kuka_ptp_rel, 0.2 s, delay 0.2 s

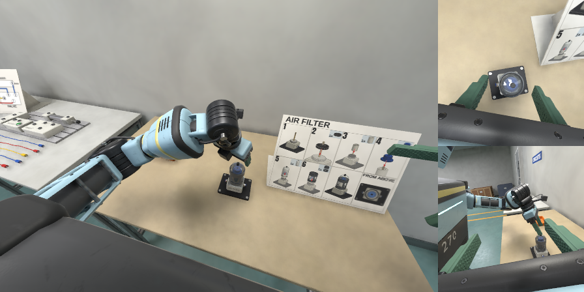R joints 34 43 17 125 -51 79 -40, 341 -231 1226, 6 100 -7, 99 -5 10, 110. L joints 83 24 -61 111 -125 99 50, 492 55 1043, 39 -16 -90, -39 -92 -1, 76. Torso joints 481. Base. Head 15 42. Camera 140 22 1409, 71 20 -67, 26 -96 0

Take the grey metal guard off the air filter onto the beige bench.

L: PTP_REL {A1 -2.78, A2 0.27, A3 -2.16, A4 -1.25, A5 -3.09, A6 -3.51, A7 -0.76}
